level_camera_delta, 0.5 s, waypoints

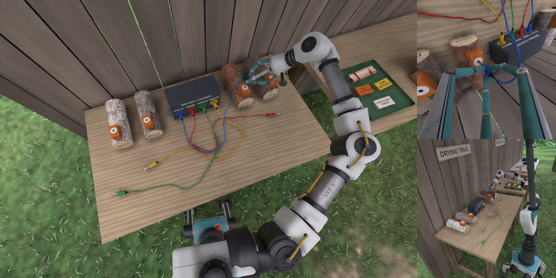R 188 662 551, -57 80 19, -73 -60 32, 13, tips 0 -11 199, 14 6 199, -12 5 199. Base. Camera 847, 0 93 36, 100 0 0

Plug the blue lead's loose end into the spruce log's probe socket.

R501516499500500500487t500502500i488497496m511498496 B500500500
